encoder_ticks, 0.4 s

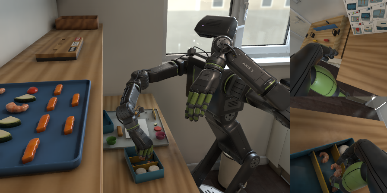R joints 83 -1 -95 56 115 -70 -71, 476 104 59, 7 -10 -99, -52 85 -12, 14, tips 15 26 124, 15 67 125, 7 43 70, -10 41 62, -21 39 56. L joints 111 70 -64 122 83 -116 69, 376 335 374, -1 1 -100, -90 -43 0, 96, tips 15 12 123, 21 -106 124, 4 -106 125, -13 -107 122, -28 -104 102. Torso joints 451. Base. Camera 848 926 740, -39 -83 -40, -91 42 0
2993,2036,965,2685,3360,1255,1239,14,15,26,124,15,67,125,7,43,70,-10,41,62,-21,39,56,3316,2840,1316,3435,2995,731,2829,96,15,12,123,21,-106,124,4,-106,125,-13,-107,122,-28,-104,102,451,0,0,2048

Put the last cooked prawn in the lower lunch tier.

2954,2023,960,2653,3337,1267,1218,0,14,29,124,15,64,125,7,43,70,-10,41,62,-21,39,56,3316,2840,1317,3435,2995,731,2828,96,15,12,123,21,-106,124,4,-106,125,-13,-107,122,-28,-104,102,451,0,0,2048
